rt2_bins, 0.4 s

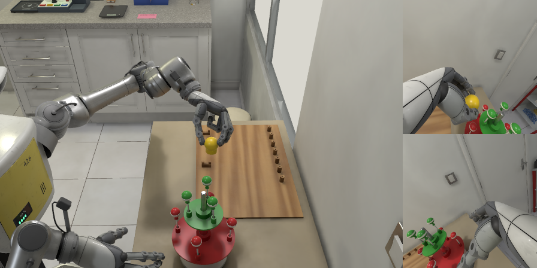R 510 -121 258, 43 73 -53, 85 -52 -2, 104, tips 9 -10 133, 25 112 135, 7 113 135, -11 113 131. L 623 183 342, 13 -75 -65, -99 -17 0, 31, tips 14 -25 134, 26 -71 136, 7 -74 135, -11 -46 60. Base. Camera 752 -586 986, -16 76 -62, 98 20 0

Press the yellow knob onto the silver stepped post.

0 128 128 128 128 128 128 0 128 128 128 128 128 128 128 128 128 128 128 128 129 51 132 128 129 87 215 128 128 128 128 128 128 128 128 128 128 128 128 128 128 128
